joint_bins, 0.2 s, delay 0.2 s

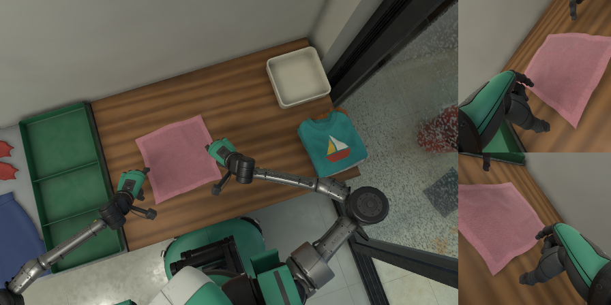R joints 114 70 -116 129 59 -48 46, 468 -172 89, 1 1 -100, 90 43 2, 58, tips 15 -3 124, 15 96 125, 6 43 74, -10 41 66, -21 39 60. L joints 116 56 -117 128 56 -49 60, 460 97 90, 0 -2 -100, -89 46 0, 59, tips 15 3 125, 15 -97 125, 6 -44 74, -10 -40 66, -21 -39 60. Torso joints 204. Base. Camera 301 -155 1164, 16 -5 -99, -32 -95 0

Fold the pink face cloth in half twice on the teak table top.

127 121 132 122 124 119 146 153 128 128 128 128 128 128 128 128 128 128 128 128 128 128 128 126 122 132 123 126 115 147 155 128 128 128 128 128 128 128 128 128 128 128 128 128 128 128 128 128 128 128
